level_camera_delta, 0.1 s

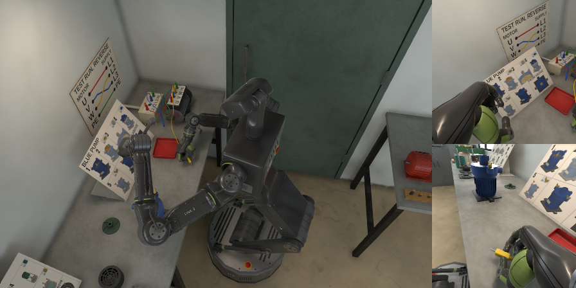R -181 1397 952, 29 87 -40, -84 4 -53, 1, tips 18 36 106, 18 59 108, 7 46 62, -10 43 55, -22 42 50. L -352 1053 770, 11 96 24, 91 0 -42, 11, tips 18 -29 106, 18 -65 108, 6 -44 74, -10 -40 66, -21 -39 59. Base. Camera 2220, -2 80 61, 100 3 0

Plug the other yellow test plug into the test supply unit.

R500487500500500500499t500508495i501492495m500500500r500500500l501500501 L500500500500500500501t500500500i500500500m500500500r500500500l501500500 B500500500
